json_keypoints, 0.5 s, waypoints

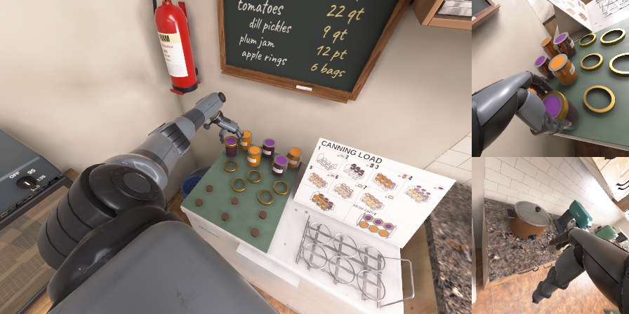R 428 -500 442, 2 -1 -100, 82 -57 2, 96, tips 17 -13 122, 29 106 123, 6 107 125, -18 107 121. L 603 503 108, 0 0 -100, -68 73 1, 64, tips 17 -7 123, 27 -88 124, 6 -88 124, -14 -43 56. Base. Camera 109 49 740, 51 43 -75, 65 -76 0
{"right": {"points": [426.2, -498.8, 562.3, 381.0, -467.1, 441.0, 475.9, -533.7, 443.6], "thumb": [16.8, -12.7, 121.9], "index": [29.1, 106.0, 123.5], "middle": [5.6, 107.0, 124.6], "ring": [-18.0, 106.8, 121.1]}, "left": {"points": [603.6, 502.9, 227.8, 574.6, 534.2, 108.0, 632.0, 472.6, 107.6], "thumb": [17.0, -7.5, 123.2], "index": [27.3, -88.1, 124.3], "middle": [5.6, -88.4, 124.1], "ring": [-13.6, -43.1, 56.0]}, "base": [0.0, 0.0, 0.000]}

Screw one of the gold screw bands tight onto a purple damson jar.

{"right": {"points": [427.1, -497.8, 562.7, 381.9, -466.2, 441.4, 476.8, -532.8, 444.0]}, "left": {"points": [603.3, 502.7, 233.0, 567.1, 510.5, 113.7, 635.0, 496.5, 112.3], "thumb": [18.4, -42.5, 117.2], "index": [26.4, -70.6, 123.5], "middle": [5.6, -70.3, 121.4], "ring": [-13.6, -43.2, 56.0]}}
